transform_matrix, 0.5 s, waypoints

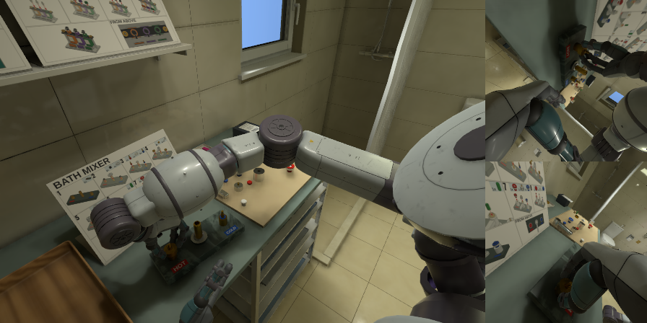R 723 188 879, 0 0 -100, 12 -99 0, 31, tips 19 31 153, 33 81 154, 9 83 154. L 503 179 972, 7 -85 52, -45 44 78, 119, tips 21 14 152, 30 -130 154, 6 -130 154. Base. Camera 236 388 1504, 56 -61 -56, -75 -67 -1
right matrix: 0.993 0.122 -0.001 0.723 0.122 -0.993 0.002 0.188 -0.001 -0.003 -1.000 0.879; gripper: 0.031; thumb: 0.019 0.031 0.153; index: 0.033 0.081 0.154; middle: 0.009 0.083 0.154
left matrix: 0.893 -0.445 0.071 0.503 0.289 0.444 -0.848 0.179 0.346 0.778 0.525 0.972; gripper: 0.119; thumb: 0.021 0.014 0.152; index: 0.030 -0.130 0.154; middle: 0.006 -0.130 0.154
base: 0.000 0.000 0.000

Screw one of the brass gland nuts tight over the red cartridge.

right matrix: 0.986 0.167 -0.002 0.724 0.167 -0.986 0.000 0.186 -0.002 0.000 -1.000 0.879; gripper: 0.032; thumb: 0.019 0.030 0.153; index: 0.033 0.082 0.154; middle: 0.009 0.084 0.154
left matrix: 0.893 -0.445 0.072 0.503 0.289 0.443 -0.849 0.178 0.346 0.778 0.524 0.972
